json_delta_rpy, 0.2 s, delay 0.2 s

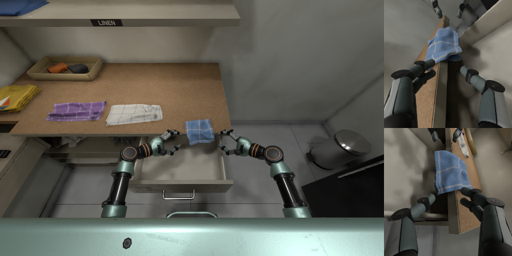R 486 -146 804, 55 75 -38, 57 0 82, 48, tips 0 -34 145, 12 32 147, -12 32 146. L 485 68 802, 51 -79 -35, -58 0 -82, 48, tips 0 33 145, 12 -32 147, -12 -32 147. Base. Head 0 55. Camera 124 0 1425, 57 0 -82, 0 -100 0

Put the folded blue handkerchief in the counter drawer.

{"right": {"position": {"x": -0.5, "y": -0.9, "z": -0.1}, "grip": 0.39}}
